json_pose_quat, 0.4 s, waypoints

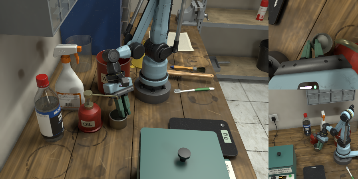R 108 187 42, -27 33 -91, 78 62 0, 15. Camera 74 904 679, 0 -80 -59, -100 -4 4
{"arm": {"position": [0.108, 0.187, 0.042], "rotation": [0.196, -0.426, -0.878, -0.093], "gripper": 0.015}}

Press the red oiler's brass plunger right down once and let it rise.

{"arm": {"position": [0.109, 0.186, 0.045], "rotation": [0.196, -0.425, -0.879, -0.094], "gripper": 0.027}}
